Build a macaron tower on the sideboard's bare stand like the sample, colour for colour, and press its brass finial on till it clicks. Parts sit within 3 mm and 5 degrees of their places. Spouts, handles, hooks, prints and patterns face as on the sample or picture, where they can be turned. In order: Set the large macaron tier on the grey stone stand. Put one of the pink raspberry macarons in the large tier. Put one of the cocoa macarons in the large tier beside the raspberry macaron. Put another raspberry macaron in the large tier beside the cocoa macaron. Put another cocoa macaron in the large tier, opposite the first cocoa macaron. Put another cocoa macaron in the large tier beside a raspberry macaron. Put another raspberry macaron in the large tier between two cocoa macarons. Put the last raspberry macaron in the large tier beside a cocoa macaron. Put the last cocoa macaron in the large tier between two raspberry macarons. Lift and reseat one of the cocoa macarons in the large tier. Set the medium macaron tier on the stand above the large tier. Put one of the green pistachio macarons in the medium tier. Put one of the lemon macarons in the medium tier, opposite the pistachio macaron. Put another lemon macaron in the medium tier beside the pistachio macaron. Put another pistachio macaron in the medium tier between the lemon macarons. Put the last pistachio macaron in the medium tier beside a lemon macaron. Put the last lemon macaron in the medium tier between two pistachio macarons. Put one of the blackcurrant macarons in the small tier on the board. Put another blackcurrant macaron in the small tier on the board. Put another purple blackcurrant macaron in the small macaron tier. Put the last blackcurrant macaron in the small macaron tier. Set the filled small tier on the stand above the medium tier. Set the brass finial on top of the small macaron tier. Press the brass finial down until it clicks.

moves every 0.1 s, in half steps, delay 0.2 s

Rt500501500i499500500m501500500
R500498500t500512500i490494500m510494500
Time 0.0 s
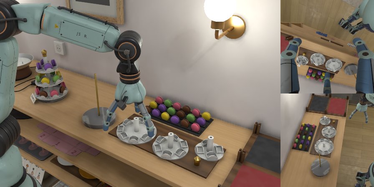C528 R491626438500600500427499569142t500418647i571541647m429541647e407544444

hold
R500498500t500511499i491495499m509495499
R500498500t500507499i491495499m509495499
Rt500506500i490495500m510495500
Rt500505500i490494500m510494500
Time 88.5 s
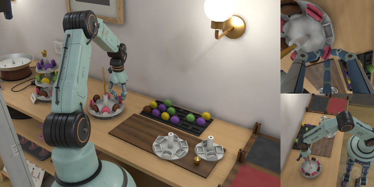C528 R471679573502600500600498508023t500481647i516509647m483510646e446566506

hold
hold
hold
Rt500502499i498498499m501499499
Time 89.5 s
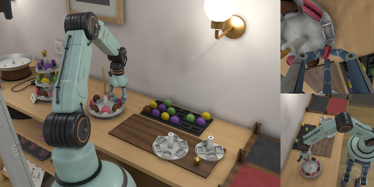C528 R471683573502600500600498508027t500478647i518511647m481511646e446568508

Rm501500500
R500492500
R500478500
R502470499500502500500
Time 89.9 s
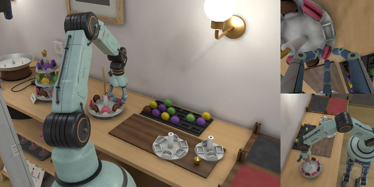C528 R471683573502600500600498508032t500476647i521512647m479512646e446568508

R507468497
R526476490i499500500
R552492483
R577506476499502503500
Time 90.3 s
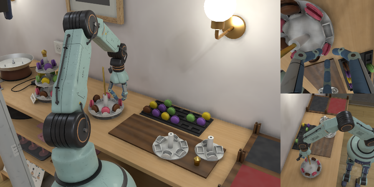C528 R473676573502600500600498507032t500476647i521512646m480512646e447565505

R595516472499504503500
R601522470501504502500
R597522472
R577516476500502500500
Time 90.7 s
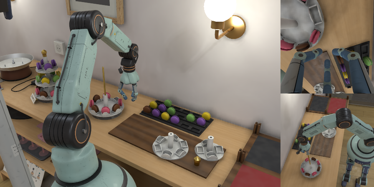C528 R487677568501600500600500506031t500476647i520512646m480512646e454566504

R553510485
R527504492
R510500498
R502500499
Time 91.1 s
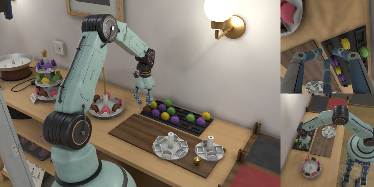C528 R504681563499600500600501504031t500476647i520512646m480512646e463569505

hold
hold
R500506500t500497499i503501500m497501500
R500514500
R498526501
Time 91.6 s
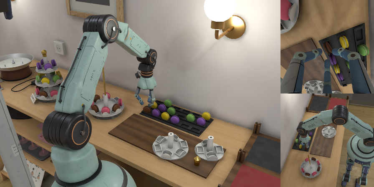C528 R506681563500600500600500504031t500476647i520512646m480512646e464569505

R498532501t500499500
R500526500
R500520500
R500510500
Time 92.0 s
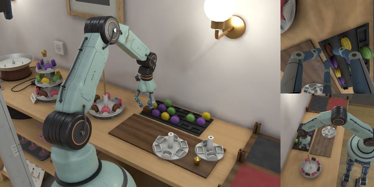C528 R505686563500600500600500504037t500473646i523513646m477513646e465571506

hold
hold
Rt500504500i496498500m504498500
hold
Rt500504500
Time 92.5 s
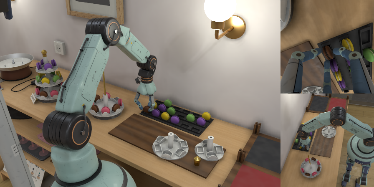C528 R505689563500600500600500504037t500473646i523513646m477513646e465572507

Rt500504500i496498500m504498500
Rt500504500i496498500m504498500
Rt500504500i496498500m504498500
Rt500504500i499499500m504498500
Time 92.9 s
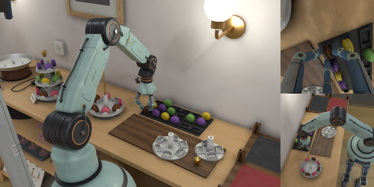C528 R505689563500600500600500504028t500478646i519511646m481511646e465572507

Rt500502500i497498499m503499499
Rt500502499i496497498m504498498
Ri495497498
R500494500
R500482500i496498498
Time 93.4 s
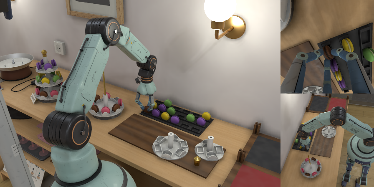C528 R505688563500600500600500504023t500480647i518510647m483510647e465572507

R495474502
R488470508500504500500
R470470520498506501500
R445470534498510501500
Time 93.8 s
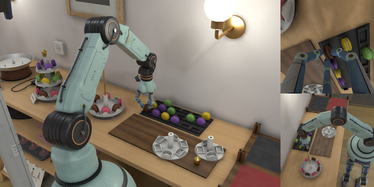C528 R505685563500600500600500504023t500480647i517510646m483509646e464571506

R427472546498512501500
R416472553499512503500
R416470558499514503500
R413470561499514503500
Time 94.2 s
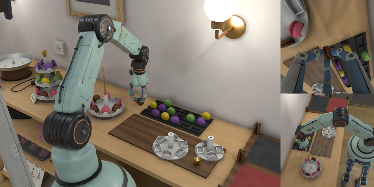C528 R494679570500600499600500497023t500480647i517510646m483509646e458569507

R414478552498514501500
R415492536498512501500
R427500524499510503500
R451502513
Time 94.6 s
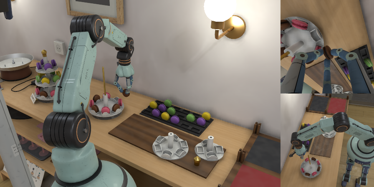C528 R473673583499600497599501486023t500480647i517510646m483509646e447571511

R474502505501504502500
hold
R498500501
hold
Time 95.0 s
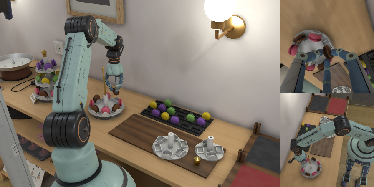C528 R464673585498600497598502482023t500480647i517510646m483509646e445572512

R500500500
R502506499
R501514497502500499500
R501526497502502499500
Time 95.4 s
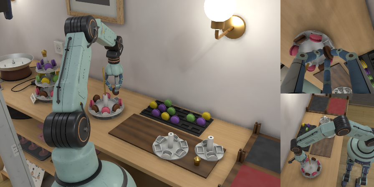C528 R464673585497600497598502481023t500480647i517510646m483509646e444572512

R499536498
R500536500
R501528502501500497500
R500518500
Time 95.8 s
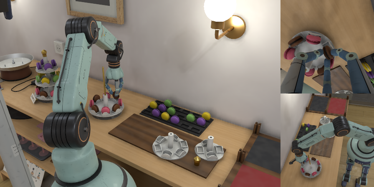C528 R464680585498600498598502481023t500480647i517510646m483509646e445573513

R499508498
hold
R500500500
hold
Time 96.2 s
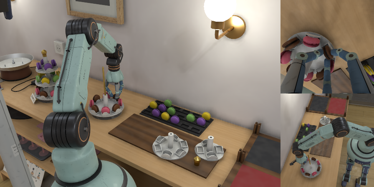C528 R464683585499600498598501481023t500480647i517510646m483509646e445575514

Rt500502499i498499499m501499499
Rt500499500i499500500m501500500
Rt500498500i502501500m498501500
Rt500496500i503502500m497502500
Rt500497500
Ri501501500
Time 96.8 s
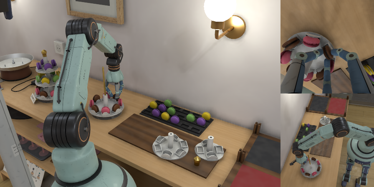C528 R464683585499600498598501481026t500479647i518510646m482510647e445575514

R500494500i501500500m499501500
R500484500
R502472499500502500500
R501466497500504500500
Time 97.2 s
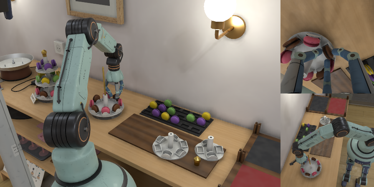C528 R464682585499600498598501481031t500476647i520511646m480511647e445574514

R507470486500510500500i500501500
R520482467500520500500
R526490451500528500500
R524494441500532500500
